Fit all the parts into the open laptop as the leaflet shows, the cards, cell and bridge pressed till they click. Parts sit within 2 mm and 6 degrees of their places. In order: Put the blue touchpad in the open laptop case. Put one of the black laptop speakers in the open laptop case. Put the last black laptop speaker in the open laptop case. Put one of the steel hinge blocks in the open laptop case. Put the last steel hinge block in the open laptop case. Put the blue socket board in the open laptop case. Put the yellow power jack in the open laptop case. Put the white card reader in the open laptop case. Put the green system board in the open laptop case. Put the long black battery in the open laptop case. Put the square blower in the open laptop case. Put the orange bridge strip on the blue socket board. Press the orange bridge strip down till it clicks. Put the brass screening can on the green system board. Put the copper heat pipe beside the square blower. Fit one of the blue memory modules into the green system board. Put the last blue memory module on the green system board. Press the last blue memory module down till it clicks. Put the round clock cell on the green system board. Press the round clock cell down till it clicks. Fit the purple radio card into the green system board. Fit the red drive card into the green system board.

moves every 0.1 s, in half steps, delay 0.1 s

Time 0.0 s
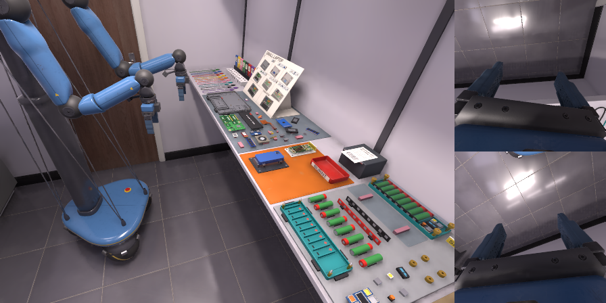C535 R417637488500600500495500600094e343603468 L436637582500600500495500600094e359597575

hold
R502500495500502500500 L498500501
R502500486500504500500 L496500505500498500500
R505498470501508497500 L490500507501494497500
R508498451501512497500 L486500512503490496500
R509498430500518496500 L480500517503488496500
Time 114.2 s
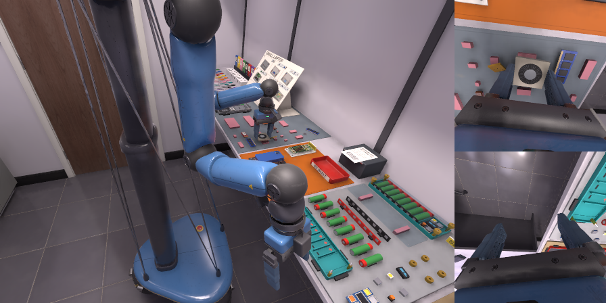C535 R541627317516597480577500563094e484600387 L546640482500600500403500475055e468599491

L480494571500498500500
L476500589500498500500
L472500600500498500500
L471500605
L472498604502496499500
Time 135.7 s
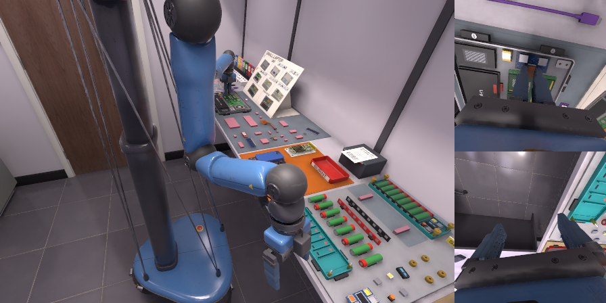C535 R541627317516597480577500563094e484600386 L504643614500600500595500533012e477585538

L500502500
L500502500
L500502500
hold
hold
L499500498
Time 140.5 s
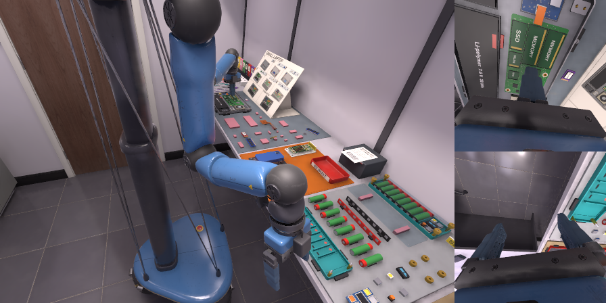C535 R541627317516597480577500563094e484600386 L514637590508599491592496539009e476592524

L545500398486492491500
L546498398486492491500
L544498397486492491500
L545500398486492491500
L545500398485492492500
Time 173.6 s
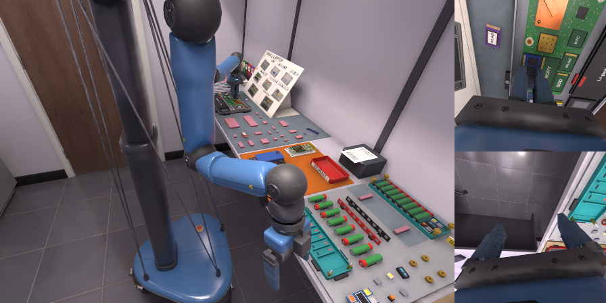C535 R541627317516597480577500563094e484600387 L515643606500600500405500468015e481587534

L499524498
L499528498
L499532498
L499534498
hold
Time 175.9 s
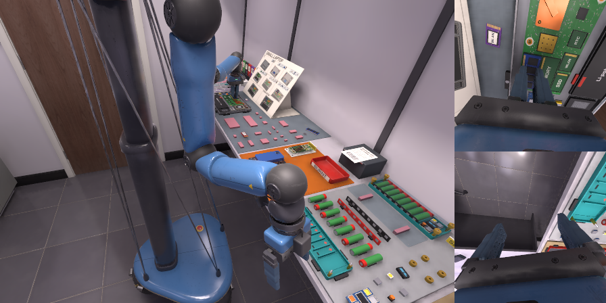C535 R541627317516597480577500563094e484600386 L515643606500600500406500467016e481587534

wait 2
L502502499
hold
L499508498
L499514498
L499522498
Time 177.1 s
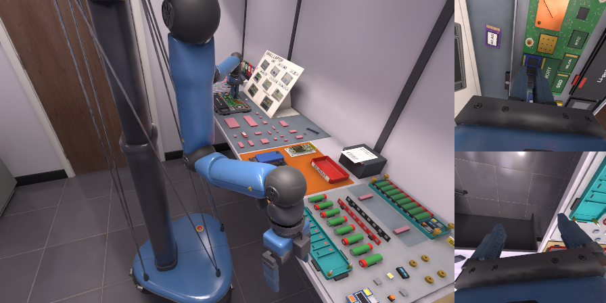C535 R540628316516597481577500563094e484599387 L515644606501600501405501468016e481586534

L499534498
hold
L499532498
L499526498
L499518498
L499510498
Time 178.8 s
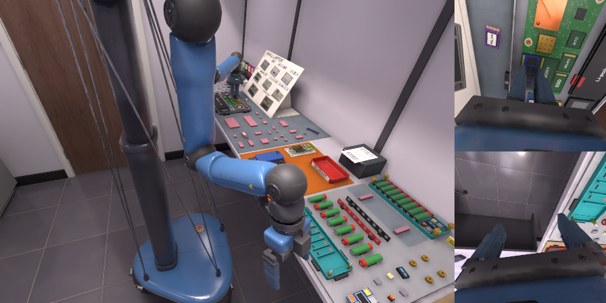C535 R541627317516597480577500563094e484600386 L515642606500600500405500468019e481587533

L513468473500498500519
L519478454500496500500
L528492436498494501500
L535498419498492501500
L541500409500492500500
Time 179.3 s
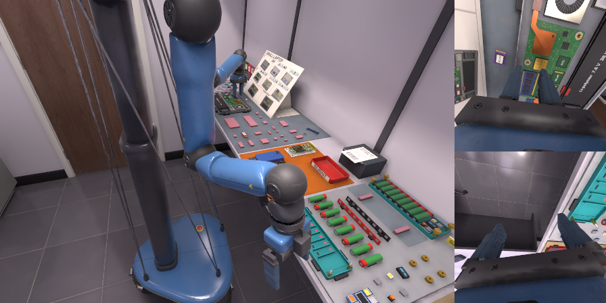C535 R541627317516597480577500563094e484600386 L522637591500600500407500464038e481591524

L543502404500492500500
L543500404500490500500
L541500405499490498500
L541502405499492498500
L543502404498492501500
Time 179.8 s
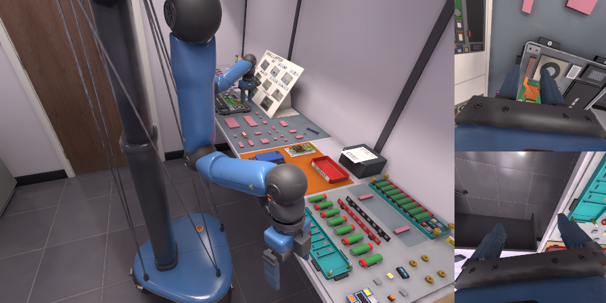C535 R541627317516597480577500563094e484600387 L533637567500600501410500456038e479596512

L544500406498492501500
L545500407499492498500
L549500412499492498500
L558500421497490499500
L568500431497490499500
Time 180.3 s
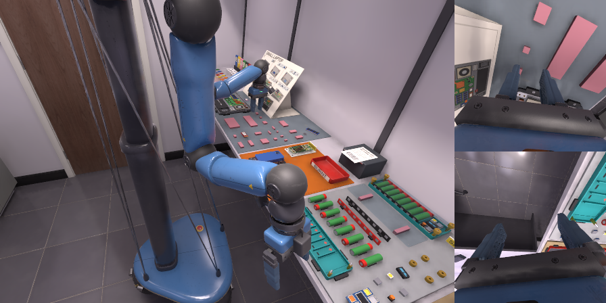C535 R541627317516597480577500563094e484600387 L546637542500600501414500449038e478597503

L582500445500492500500
L591500454500492500500
L595500458499492498500
L596498460499492498500
L596498460499492498500
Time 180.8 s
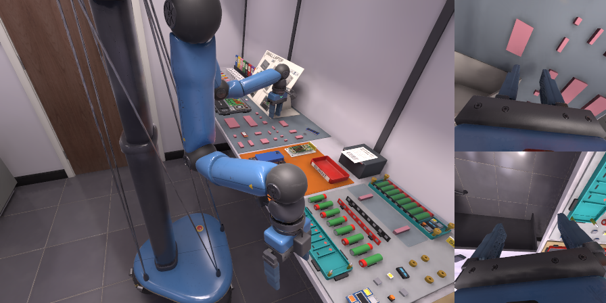C535 R541627317516597480577500563094e484600387 L570638527500600501418500442038e493593503

L597498462499492498500
L595498462499490498500
L595498462500490500500
L591500462500492500500
L582502467499494498500
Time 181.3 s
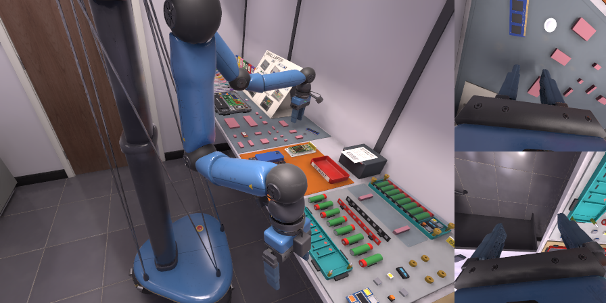C535 R541627317516597480577500563094e484600387 L596637516499600500424499435038e516581502

L564512476499496498500
L545520483499496498500
L525518492
L510512497
L502506499
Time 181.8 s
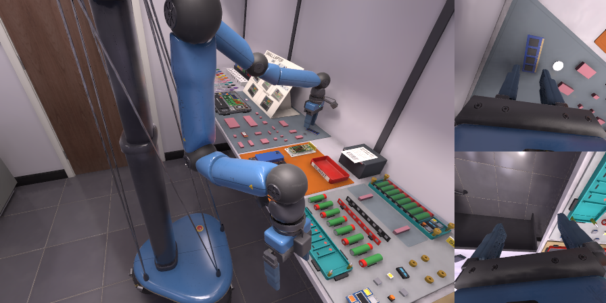C535 R541627317516597480577500563094e484600387 L610641511499600500426499432038e533564501

hold
hold
L500504500
L500508500
L500512500
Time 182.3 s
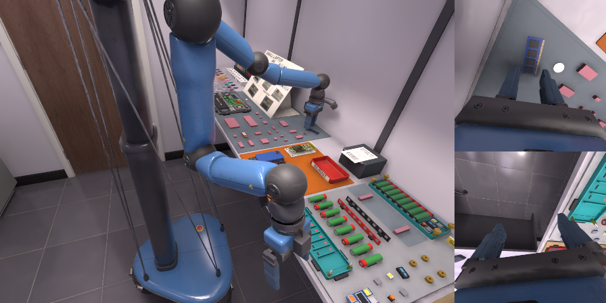C535 R541627317516597480577500563094e484600387 L610643511500600500426500432038e533563501

L501514502
L501510502
L500506500
L500506500
L500506500
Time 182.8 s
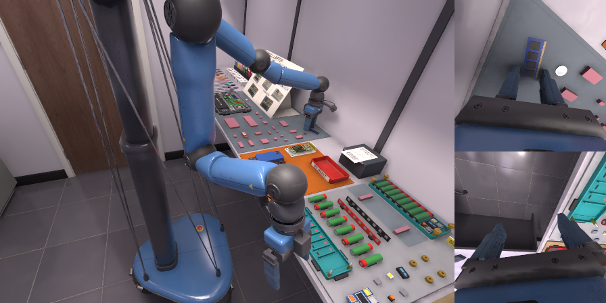C535 R541627317516597480577500563094e484600387 L610645511500600500426500433038e535561502

hold
L500502500
L500502500500500500488
hold
hold
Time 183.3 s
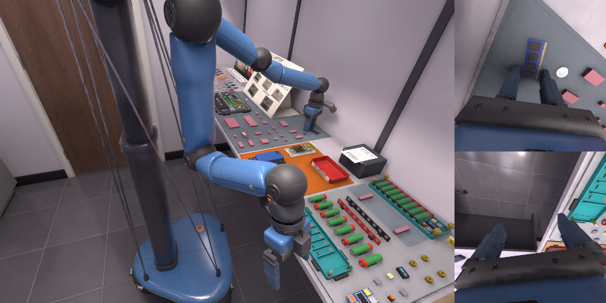C535 R541627317516597480577500563094e484600387 L610646511500600500426500433038e536559502

hold
hold
L499498498500500500497
hold
L498500501
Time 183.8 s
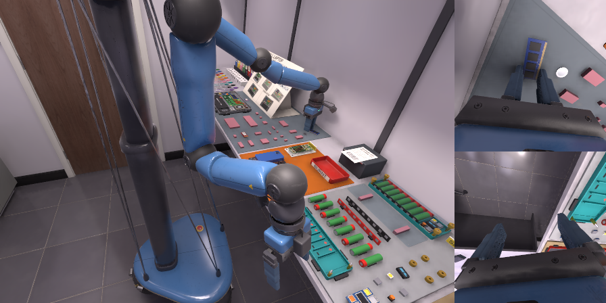C535 R541627317516597480577500563094e484600387 L610646511500600500426500433027e536560501

hold
hold
hold
L500490500
L500478500
L496466502500504500500
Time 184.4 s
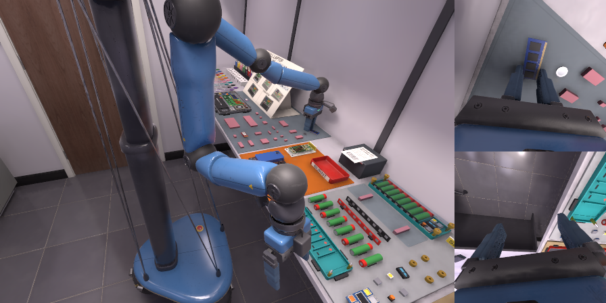C535 R541627317516597480577500563094e484600387 L610646511500600500426500433027e535561502

L489460505500510500500
L479468511500520500500
L466482517500532500500
L452492525500544500500
L442498532500554500500
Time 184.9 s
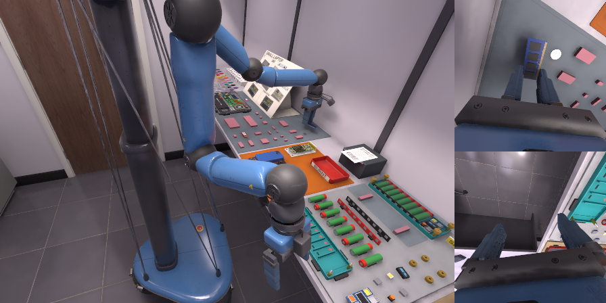C535 R541627317516597480577500563094e484600386 L604637514500600500414500448027e524574502

L433500536500560500500
L428500539501560502500
L425500538501560502500
L423502539500562500500
L426502540500562500500
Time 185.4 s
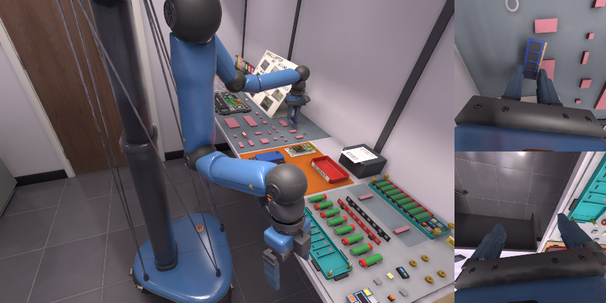C535 R541627317516597480577500563094e484600386 L587637523500600500400500497027e510585504

L426500540501562502500
L426500540501562502500
L426500540501562502500
L426500540501562502500
L426500540500562500500
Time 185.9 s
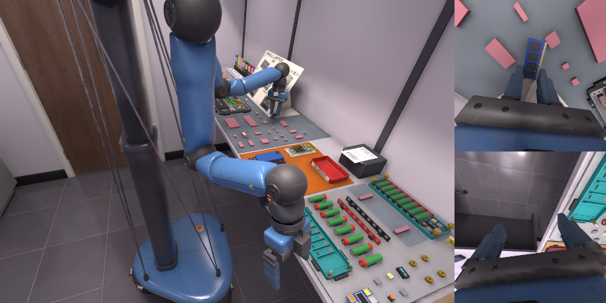C535 R541627317516597480577500563094e484600386 L564637535500600500419500559027e490594505

L430500543500560500500
L434500547501560502500
L438500554501562502500
L442502559501562502500
L447500563500562500500
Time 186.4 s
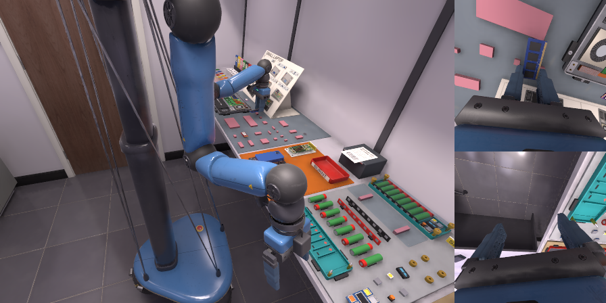C535 R541627317516597480577500563094e484600386 L547637547500600500460500592027e481596505

L449500567500562500500
L452500569503562501500
L452500569503562501500
L452500569501562502500
L452498569501562502500
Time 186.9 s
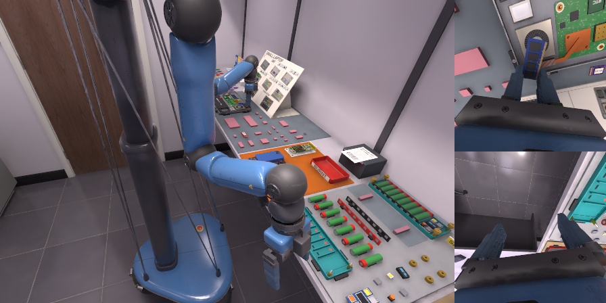C535 R541627317516597480577500563094e484600386 L533637566500600500518500598027e478596510

L452498569500562500500
L452500569500562500500
L452500569503562501500
L455500566503562501500
L460500559500558500500
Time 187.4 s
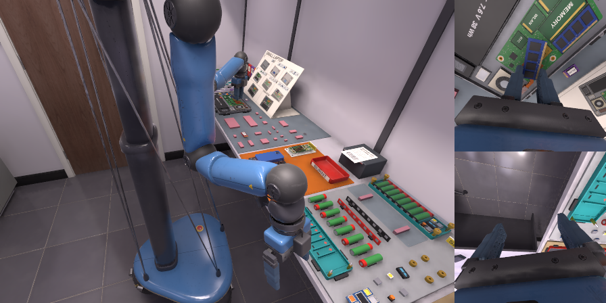C535 R541627317516597480577500563094e484600386 L519637585500600500570500572027e478594519

L466502549500550500500
L474510536501540502500
L481518525503528501500
L489518514502516499500
L496512505500508500500
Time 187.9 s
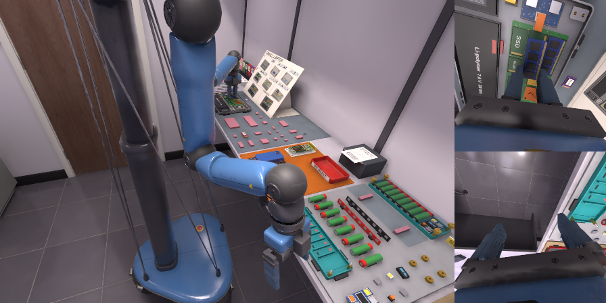C535 R541627317516597480577500563094e484600386 L511640597500600500593500536027e477592526

L500506500
hold
hold
hold
L500502500
L500504500
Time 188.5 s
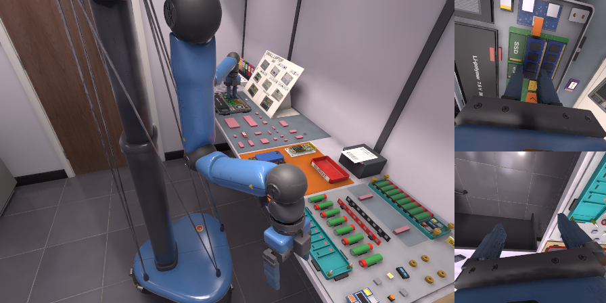C535 R541627317516597480577500563094e484600387 L510642598500600500595500532027e477591526

L500504500
L500504500
hold
L498502501
hold
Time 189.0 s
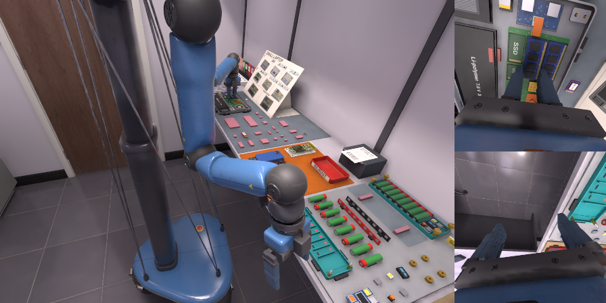C535 R541627317516597480577500563094e484600387 L510643598500600500595500532027e477591526

L500500500
hold
hold
L500498500500500500504
hold
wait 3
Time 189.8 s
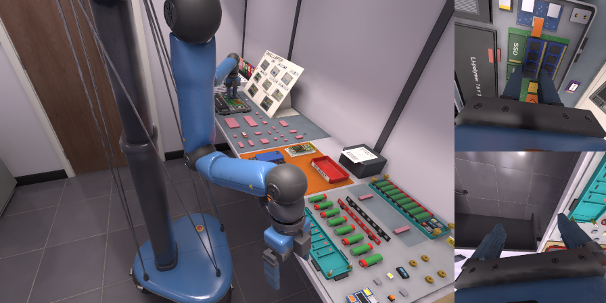C535 R541627317516597480577500563094e484600387 L510643598500600500595500532031e477591526

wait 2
L500494500
L499490503
L494492514
L490498525500500500469
L490500525
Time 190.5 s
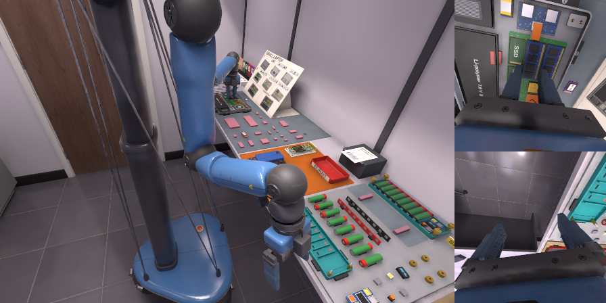C535 R541627317516597480577500563094e484600387 L510642600500600500595500532031e477591527

L490500521
hold
hold
hold
hold
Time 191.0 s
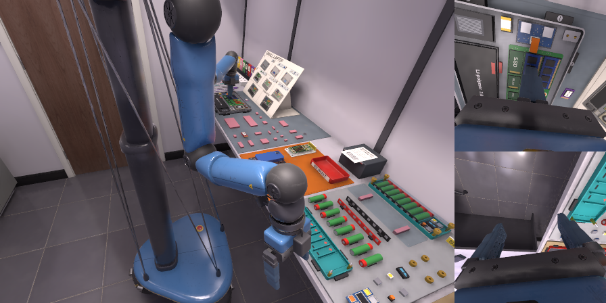C535 R541627317516597480577500563094e484600387 L508642604500600500595500532000e477589531

hold
hold
L500504500
L500508500
L500512500
L500514500
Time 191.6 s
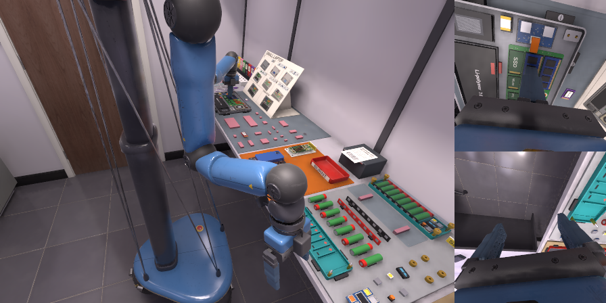C535 R541627317516597480577500563094e484600387 L508643604500600500595500532000e477589530

L500520500
L500528500
L500532500
L500534500
hold
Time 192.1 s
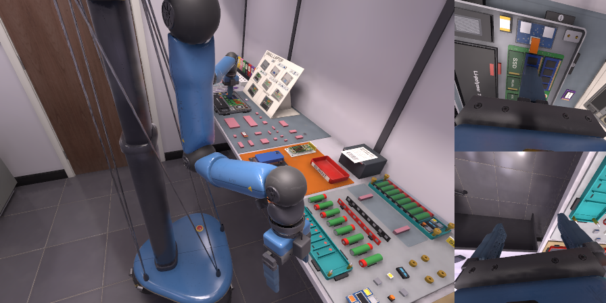C535 R540628316516597481577500563094e484599387 L508643604500600501595500533000e477589531

hold
L500524500
L500512500
L503492496
L506472490
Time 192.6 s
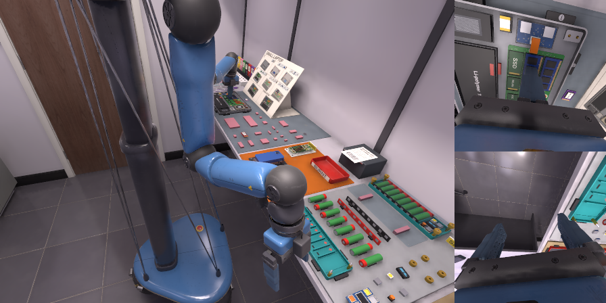C535 R541627317516597480577500563094e484600386 L508643603500600499595501532000e477590530

L515466477
L526472458502500499530
L537484441
L547496429
L553502423
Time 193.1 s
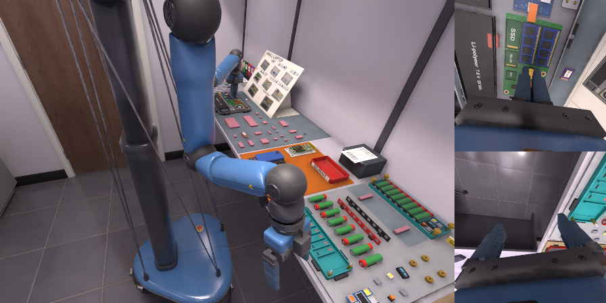C535 R540627317516597480577500563094e484600387 L515637593500600501595500532015e478592525

L556502422
L556502420
L555500418
L555498418
L555500418
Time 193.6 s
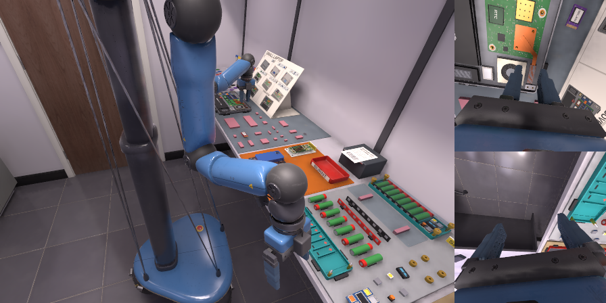C535 R541627317516597480577500563094e484600387 L532637568500600501595500533030e479596511

L556500417497498499500
L557500419497494499500
L562500423500484500500
L565500426500474500500
L569500429499462498500
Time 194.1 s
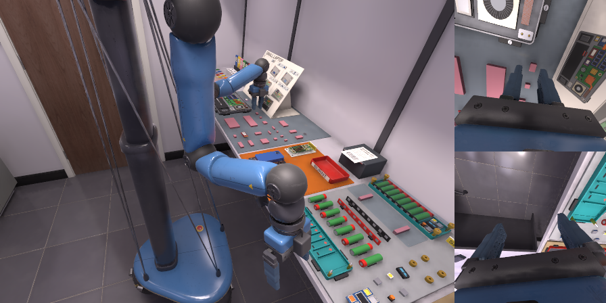C535 R541627317516597480577500563094e484600387 L547637548499600501591500541030e482596506

L571500432499450498500
L573500436497444499500
L575500437497440499500
L575500435499440498500
L575498435500440500500
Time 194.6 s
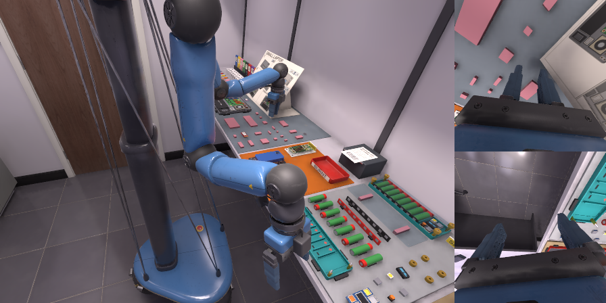C535 R541627317516597480577500563094e484600387 L570637528500600500556500583030e495592503

L575498435500438500500
L576498434499438498500
L575500435499438498500
L573500436499440498500
L567500441499444498500
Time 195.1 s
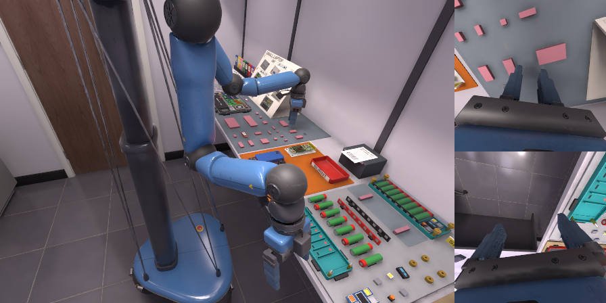C535 R541627317516597480577500563094e484600387 L589637511500600500506500600030e508586500

L561502448499450498500
L547510460499460498500
L533518472500472500500
L518518486500484500500
L506512495499494498500
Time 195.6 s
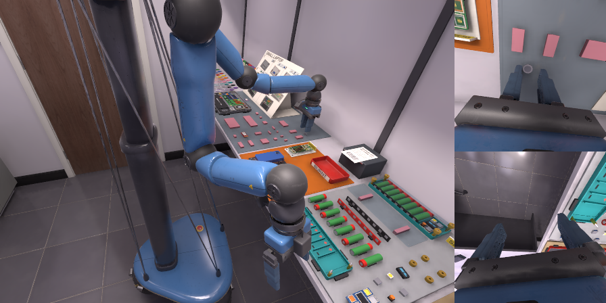C535 R541627317516597480577500563094e484600387 L602640500499600500469499595030e522576496

L502506499
hold
hold
L498500501
hold
L500504500
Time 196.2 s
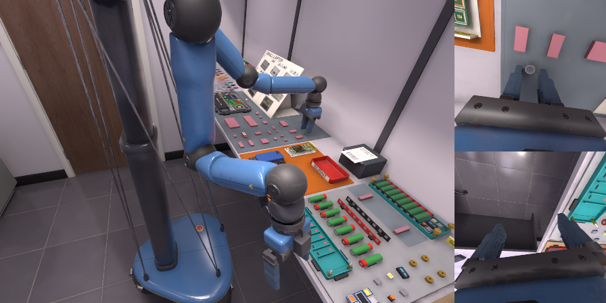C535 R541627317516597480577500563094e484600387 L603642500500600500467500595030e523575495

L500508500
L500512500
L500514500
L500510500
L500508500
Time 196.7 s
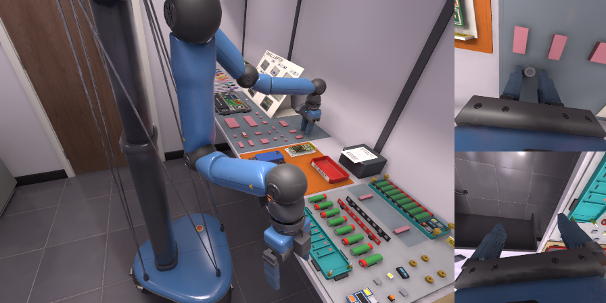C535 R541627317516597480577500563094e484600386 L603645500500600500467500595030e523575495

L500506500
L498504501
L498504501
L500504500500500500487
hold
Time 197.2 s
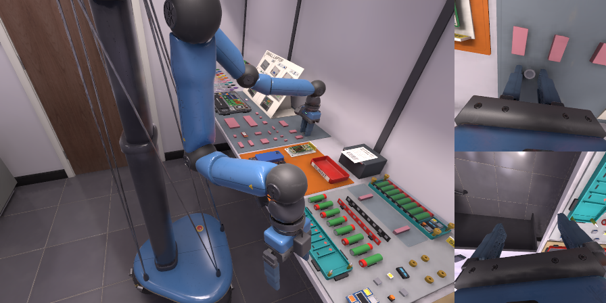C535 R541627317516597480577500563094e484600387 L603646500500600500467500595030e524575495

hold
hold
hold
hold
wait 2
L498490501
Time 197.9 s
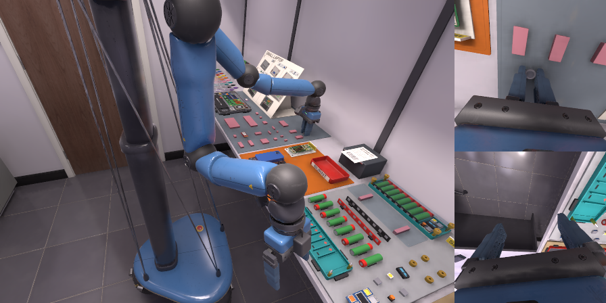C535 R541627317516597480577500563094e484600387 L603646500500600500467500595019e524574495

L498478501
L493466504
L485458510
L472468524
L456484536
